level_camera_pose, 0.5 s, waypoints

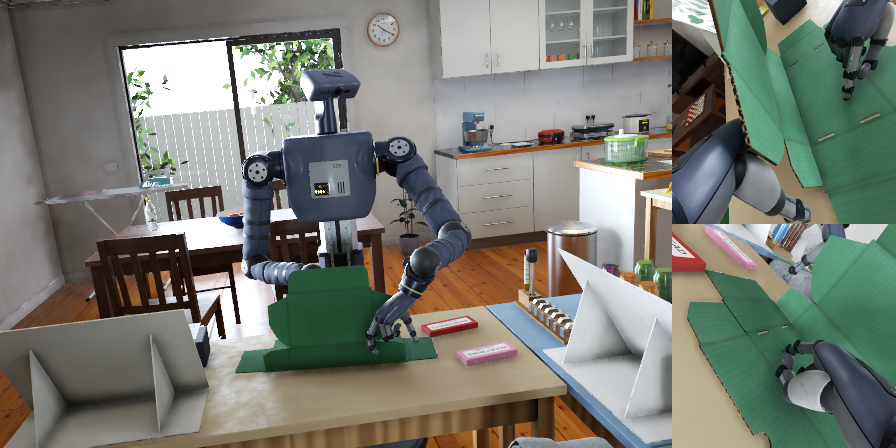R -37 662 1451, 10 98 -18, 44 -20 -87, 0, tips 33 78 94, 29 109 122, 5 41 64, -10 37 59, -22 38 55. L 91 595 1283, 8 100 0, 98 -8 16, 88, tips 15 5 125, 23 -99 126, 6 -99 125, -10 -40 66, -22 -39 60. Base. Camera 659, -2 21 98, 100 9 0
R491666613510598482544480413000t500500500i500500500m500500500r500500500l500500500 L523649571508600500598492516088t500500500i500500500m500500500r500500500l500500500 B500500500

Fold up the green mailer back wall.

R490669614506599487545486412000i498481504m500500501l500499501 L522650585520598503597480515089t500499500i501499500
